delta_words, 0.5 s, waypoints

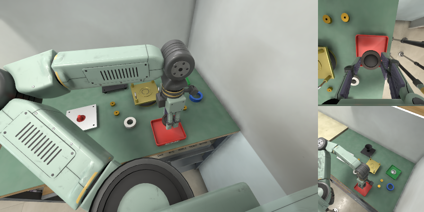R 39 413 266, 0 100 0, 31 1 -95, 52. Base. Head -15 52. Camera 519, 0 79 62, 100 0 0

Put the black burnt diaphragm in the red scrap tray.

R down 20 tipaway 0 close 5 B500500500
